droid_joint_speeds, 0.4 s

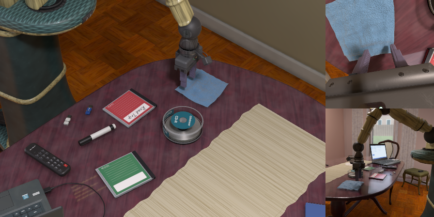R joints -9 59 1 95 -3 25 17, 576 88 48, 1 0 -100, -8 -100 0, 50. Torso joints 718. Camera 1182 -1213 1328, -34 62 -71, 88 48 0

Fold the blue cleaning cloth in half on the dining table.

[0.23, 0.06, 0.07, -0.26, -0.10, 0.20, -0.06, 0.72, 0.001]
